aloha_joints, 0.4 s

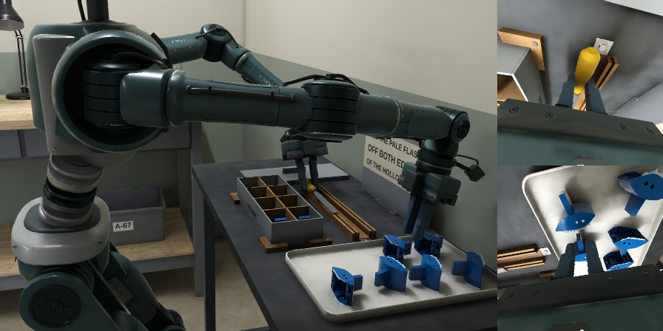R joints 87 23 -102 45 -79 91 20, 577 -246 64, -22 -1 -98, 3 -100 0, 19. L joints 101 30 -129 85 -56 41 123, 519 117 33, 5 -38 -93, 100 -2 6, 18. Torso joints 385. Base. Camera 42 -955 451, 27 92 -30, 96 -28 1
[1.765, 0.528, -2.260, 1.492, -0.980, 0.715, 2.144, 0.17, 1.521, 0.408, -1.780, 0.793, -1.371, 1.585, 0.341, 0.17, 0.385, 0.000, 0.000, 0.000]

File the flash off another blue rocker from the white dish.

[1.758, 0.524, -2.264, 1.486, -0.983, 0.712, 2.143, 0.00, 1.460, 0.405, -1.786, 0.786, -1.379, 1.540, 0.337, 0.17, 0.385, 0.000, 0.000, 0.000]
